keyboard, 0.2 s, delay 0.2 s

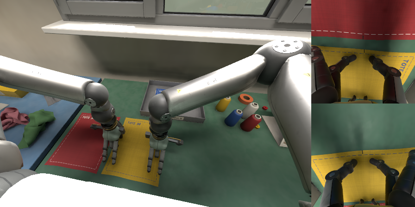R 15 555 206, 0 100 -1, -20 -1 -98, 30, tips 0 -24 145, 23 103 129, 0 24 147, -23 103 129. L -185 556 243, -1 100 -1, 19 1 98, 30, tips 0 23 145, 23 -100 131, 0 -24 147, -23 -102 130. Base. Camera 1374, 0 75 66, 100 0 0

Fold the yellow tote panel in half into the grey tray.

R> x18 thumb 0 2 0 L> x17 thumb 0 -1 0 middle 0 -1 0
